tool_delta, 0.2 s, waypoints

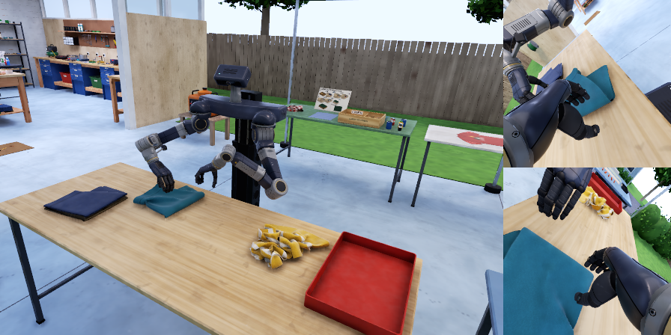R -404 710 1462, 1 100 0, 83 -1 -56, 58, tips 15 10 124, 21 83 125, 4 84 125, -13 84 122, -28 86 109. L -200 710 1529, -8 100 4, 88 9 -46, 58, tips 15 -10 124, 21 -84 126, 4 -84 125, -12 -84 122, -28 -86 109. Base. Camera 1627, 2 37 93, 100 -4 0

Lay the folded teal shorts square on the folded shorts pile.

R483539511505500500501t500501500i500500500m500499500r500500500l500500500 L502465513502501505501t500499500i500500500m500500500r500500500l500500500
